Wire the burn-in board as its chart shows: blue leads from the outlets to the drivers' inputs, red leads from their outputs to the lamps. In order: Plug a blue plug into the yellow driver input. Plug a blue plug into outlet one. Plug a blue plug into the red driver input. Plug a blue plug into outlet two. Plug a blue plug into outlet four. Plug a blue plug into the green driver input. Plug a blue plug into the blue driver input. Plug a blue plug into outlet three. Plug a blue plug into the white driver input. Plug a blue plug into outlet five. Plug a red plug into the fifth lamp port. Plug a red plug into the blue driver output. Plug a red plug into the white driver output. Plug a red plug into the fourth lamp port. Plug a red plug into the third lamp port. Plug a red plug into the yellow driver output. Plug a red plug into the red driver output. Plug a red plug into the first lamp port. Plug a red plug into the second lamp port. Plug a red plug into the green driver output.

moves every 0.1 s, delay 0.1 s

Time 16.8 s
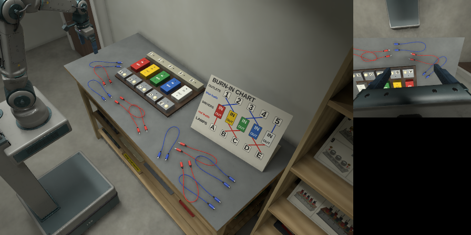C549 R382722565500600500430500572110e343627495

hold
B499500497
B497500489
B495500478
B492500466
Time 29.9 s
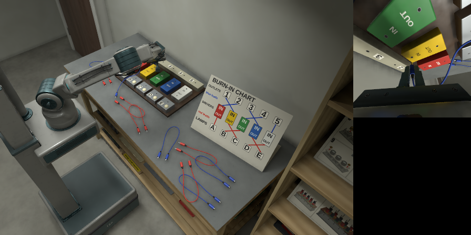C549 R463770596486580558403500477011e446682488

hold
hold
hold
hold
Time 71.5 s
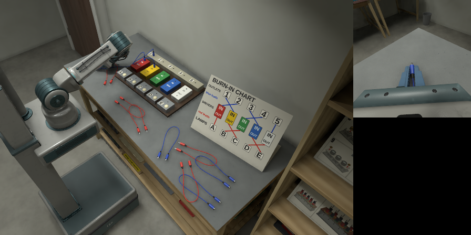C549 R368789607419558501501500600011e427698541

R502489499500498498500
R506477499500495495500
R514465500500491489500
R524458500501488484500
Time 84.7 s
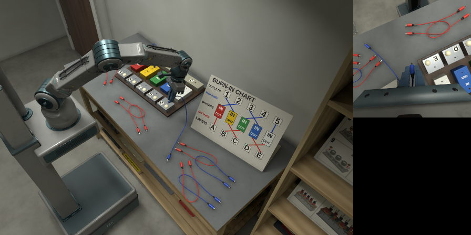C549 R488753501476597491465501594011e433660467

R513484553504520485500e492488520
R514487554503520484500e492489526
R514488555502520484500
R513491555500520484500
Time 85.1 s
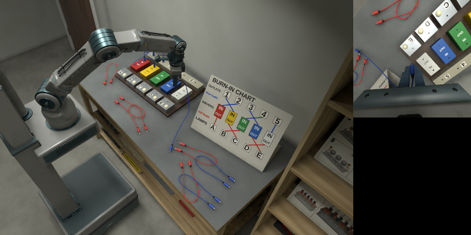C549 R494747524497600499495501600011e429655477

R513493555499521484500
R514497555498520484500
R514501554497520484500
R513507552495520485500e499519554
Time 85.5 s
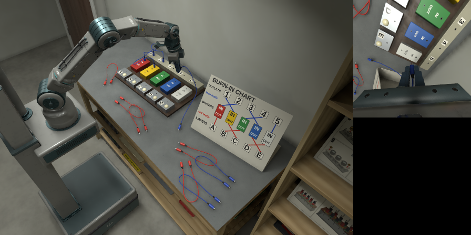C549 R500744548519598495525500597011e426654495

R513512551494520485500e500529557
R512522547493520485500
R511531541492520486500
R508540531491519487500
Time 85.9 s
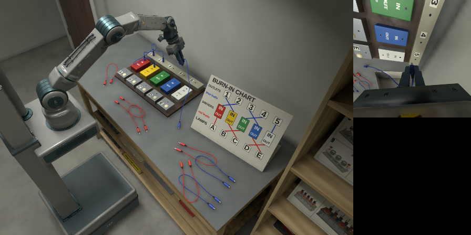C549 R505751569536591478552500585011e426666519

R506545521490518488500
R504541511492514491500
R502531505495508495500
R501516501498504498500
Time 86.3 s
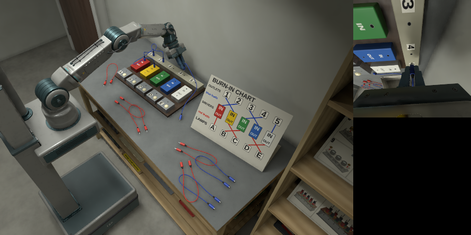C549 R507768578541581459571500571011e425691539

hold
hold
R499500499
hold
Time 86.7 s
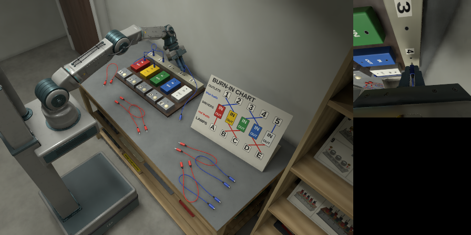C549 R507770578541581457572500569011e425697542

hold
hold
hold
hold
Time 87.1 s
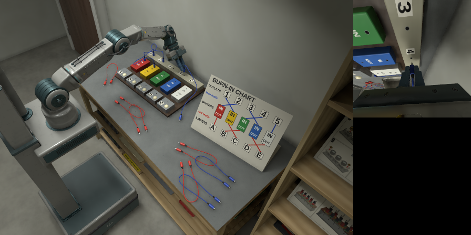C549 R507770578541581457572500569011e425696542

hold
hold
hold
hold
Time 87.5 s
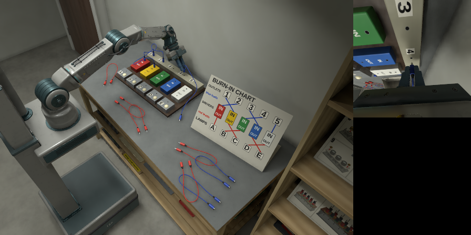C549 R507770578541581457572500569011e425696542

hold
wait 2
R501506499
R501511499
R501512499499500499500
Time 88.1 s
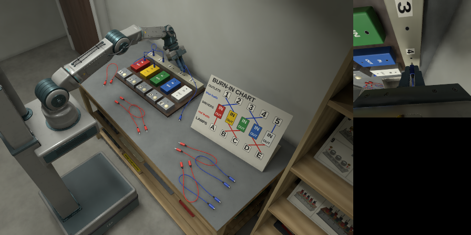C549 R507771578541581457572500569011e425697542

R500508500
R500507500
R500506500
R501505500
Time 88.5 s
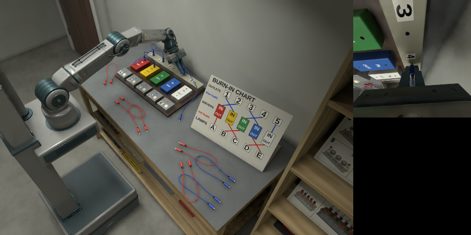C549 R507775577542580457572500569011e426700542

hold
hold
hold
R500506500
R500509500
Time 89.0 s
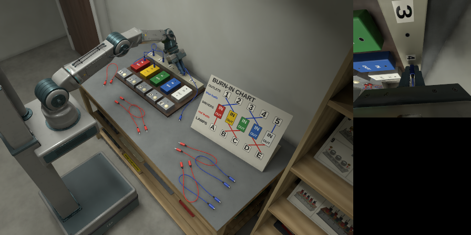C549 R507776577542580456572500569011e426700543

R500511500
R501512500
hold
hold
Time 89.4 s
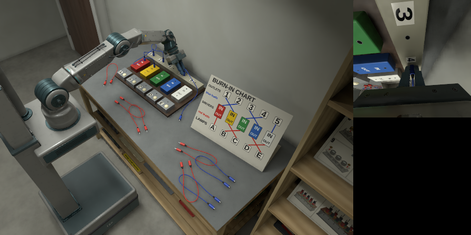C549 R507777577542579456572500569011e425701543

R501504500
R501501500
R501500500
hold
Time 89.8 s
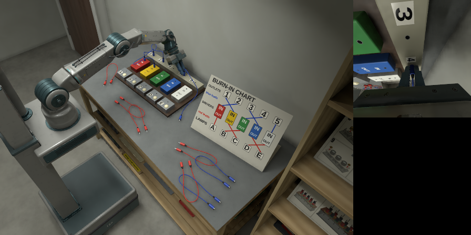C549 R507777577542580456572500569011e426701543

hold
R500500500501500500517
hold
hold
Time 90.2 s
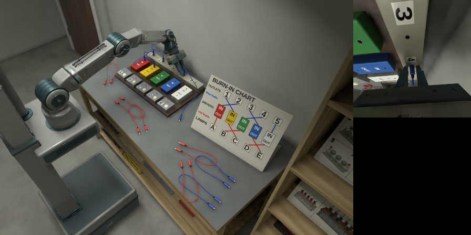C549 R507777577542580457572500569027e426701543

hold
R498494502500499501500
R494485506500498501500
R489473509503493503506e497468493
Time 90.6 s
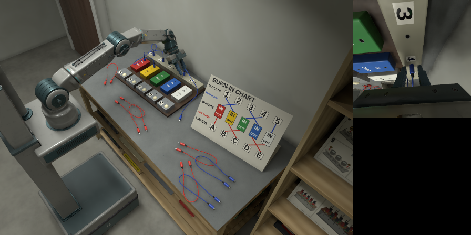C549 R507776578541581457572500570028e426700542

R486462510506487507500e497450481
R488456505508482510500e499444470
R490458499508479512500
R492464491508478513500
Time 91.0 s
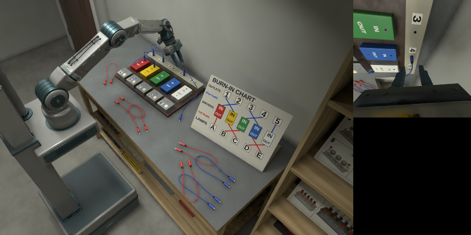C549 R501760581540588473555500583034e424682536

R493468482507477513500
R494474473505477514500
R495483467504478515500
R498492462503478516500
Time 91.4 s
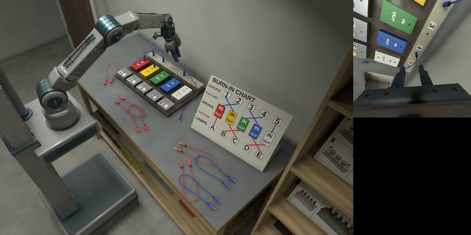C549 R498747572527596493525501597034e426665517

R500500459502478516500
R500505459501478516500
R501509460499478515500e520514468
R502511461498478515500
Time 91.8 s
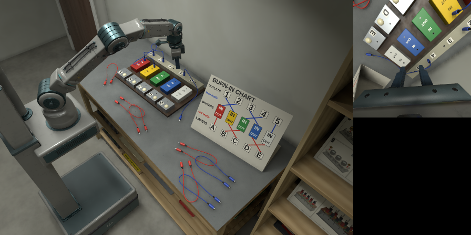C549 R498747556506600500492500600034e432663500

R502514461497478515500
R502515462495478515500
R502517463494478514500
R502519463493478514500
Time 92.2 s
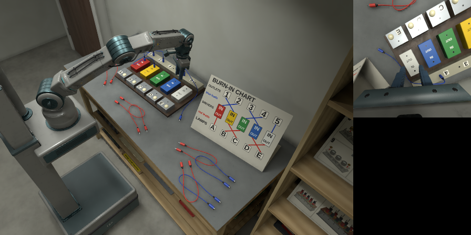C549 R499753539485599493460500592034e440671491

R502519463492477513500
R502520465490477512500
R502521466489478511500
R502523466489478510500
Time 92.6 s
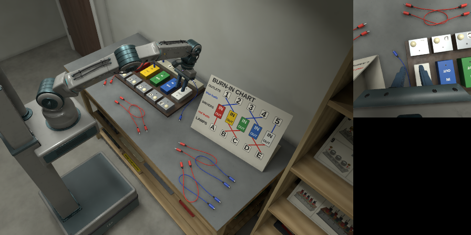C549 R500761524472592474432500573034e445682492

R502525467488477509500
R503526470487478508500
R503528474487478507500e505521508
R503527479488480505500
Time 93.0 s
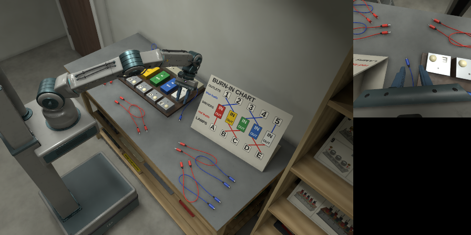C549 R501772510472582449412500548034e448691495

R502523484490484504500
R502514492494490502500
hold
hold
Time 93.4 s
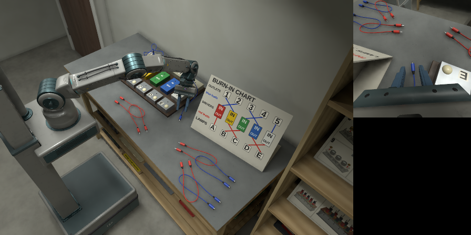C549 R502780505480574435404499529034e449697498

R500500500
hold
R500500500499500500500
R499501499499500500490
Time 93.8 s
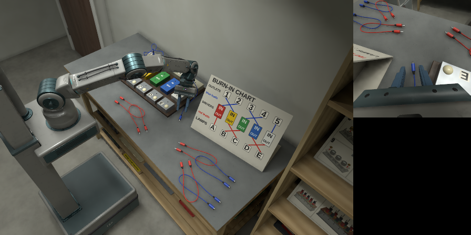C549 R502780505480574435404500529034e449698498

R497507495500499500500
R496514491500499500500
R496518491
R497520495499499500500
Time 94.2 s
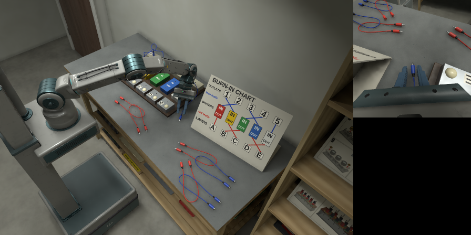C549 R501784502481573434404500528024e449698497

R498516498
R499510499
R500504500
hold
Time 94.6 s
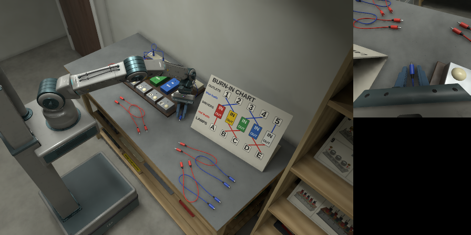C549 R500790501481572434404500527024e450701497

hold
R501500500
R501499500
hold
R500499500501500500476
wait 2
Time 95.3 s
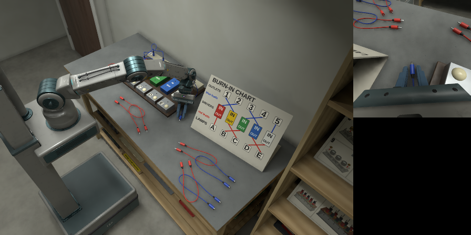C549 R500790501481573434404500527011e450701497

hold
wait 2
R499488503502500499500
R498476507506499498500e496474488
R495466518514498496500e492458481
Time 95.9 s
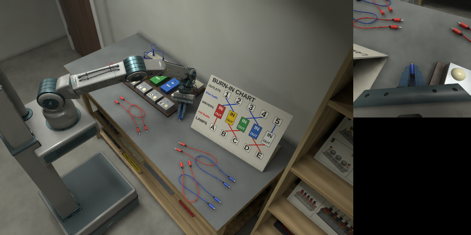C549 R500788502482574435404500527011e450699497

R492462528520498495500e487451475
R489460538523498494500e484452475
R488463543524498494500
R488467546525497495500
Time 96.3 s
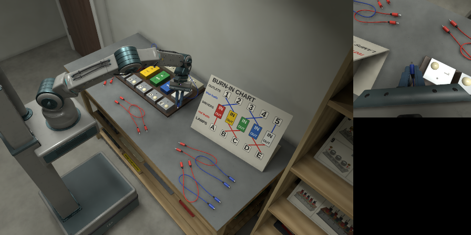C549 R497773513490589455403501524011e445680487

R487470547525497495500
R486473549525498495500
R486475550525498495500e490484480
R486478551525497496500
